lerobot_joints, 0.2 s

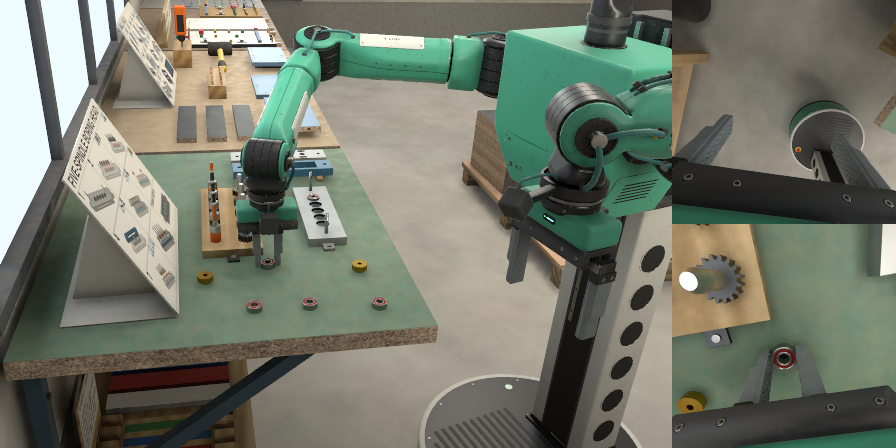R joints 93 31 -109 87 -87 73 -21, 642 -160 17, -1 0 -100, -97 24 1, 27. L joints -26 119 29 107 115 -83 29, 509 431 257, 0 0 -100, 0 -100 0, 110. Torso joints 620. Base. Camera 1015 911 675, -39 -80 -46, -91 42 4
{"right_j1.pos": 92.6, "right_j2.pos": 30.9, "right_j3.pos": -109.2, "right_j4.pos": 87.1, "right_j5.pos": -86.6, "right_j6.pos": 72.6, "right_j7.pos": -20.8, "right_grip.pos": 24, "left_j1.pos": -25.7, "left_j2.pos": 119.2, "left_j3.pos": 29.3, "left_j4.pos": 107.2, "left_j5.pos": 115.1, "left_j6.pos": -82.8, "left_j7.pos": 29.3, "left_grip.pos": 100, "t1.pos": 619.6, "forward.pos": 0.0, "left.pos": 0.0, "turn_left.pos": 0.0}

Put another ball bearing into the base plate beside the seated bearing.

{"right_j1.pos": 93.0, "right_j2.pos": 31.1, "right_j3.pos": -109.0, "right_j4.pos": 87.5, "right_j5.pos": -86.4, "right_j6.pos": 73.0, "right_j7.pos": -20.7, "right_grip.pos": 1, "left_j1.pos": -25.7, "left_j2.pos": 119.1, "left_j3.pos": 29.3, "left_j4.pos": 107.2, "left_j5.pos": 115.1, "left_j6.pos": -82.8, "left_j7.pos": 29.3, "left_grip.pos": 100, "t1.pos": 619.7, "forward.pos": 0.0, "left.pos": 0.0, "turn_left.pos": 0.0}
